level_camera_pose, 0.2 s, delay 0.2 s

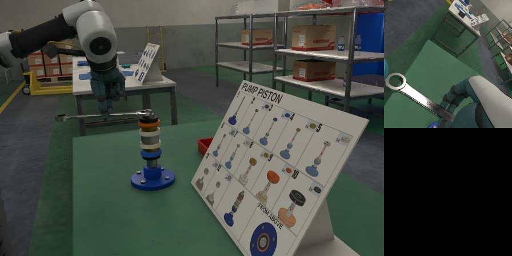R -224 209 857, 1 100 4, -14 -4 99, 14, tips 16 31 124, 24 60 125, 6 61 125, -10 43 56, -22 42 51. Base. Camera 1209, -1 29 96, 100 4 0
R444552464501600504486496599014t500500500i500500500m500500500r500500500l500500500 B500500500

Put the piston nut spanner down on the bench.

R439551462501600504486496599000t502526490i497486494m500486493
